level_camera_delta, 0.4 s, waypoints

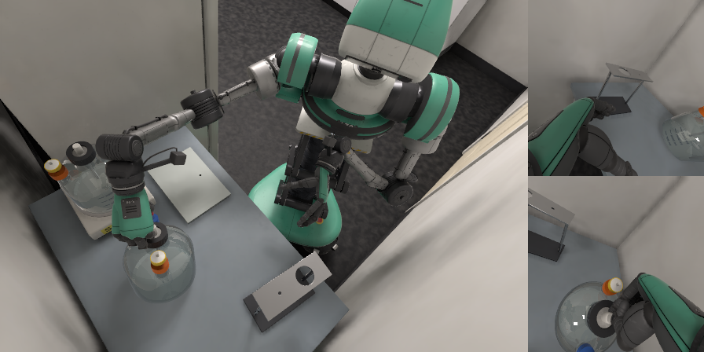R -171 666 230, 0 100 0, 22 0 -98, 0, tips 21 44 80, 17 48 125, 6 43 74, -10 40 66, -22 38 59. L 182 742 364, -82 48 -32, -40 -9 91, 96, tips 15 12 123, 21 -106 124, 4 -106 125, -13 -107 122, -28 -104 102. Base. Camera 893, 11 85 52, 99 -13 0

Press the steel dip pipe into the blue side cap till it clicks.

R503503475500500500500t501501500i500498500m500500501r500500501l500500500 L500500501 B500500500
